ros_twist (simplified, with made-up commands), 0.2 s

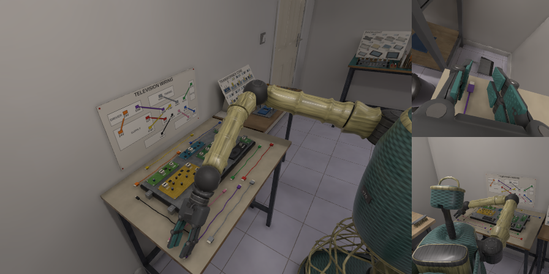R 779 217 60, 30 64 -71, 90 -43 0, 40. Base. Camera 584 549 718, 20 -81 -55, -98 -20 -7

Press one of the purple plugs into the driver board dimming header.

twist: {linear: {x: -0.028, y: 0.000, z: -0.062}, angular: {x: 0.00, y: 0.00, z: 0.06}}
gripper: {position: 0.027}
cmd_vel: {linear: {x: 0.000, y: 0.000}, angular: {z: 0.00}}
